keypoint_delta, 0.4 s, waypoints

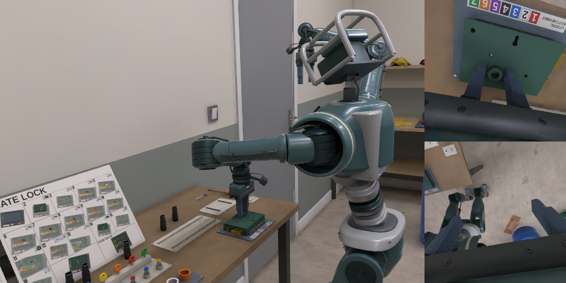R 403 91 1602, 0 100 0, 58 0 82, 110. L 86 553 1283, 0 100 0, -56 0 -83, 30. Base. Camera 595, -1 21 98, 100 5 0

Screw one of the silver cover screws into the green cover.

R500500500 L490473487505500496494500503 B500500500
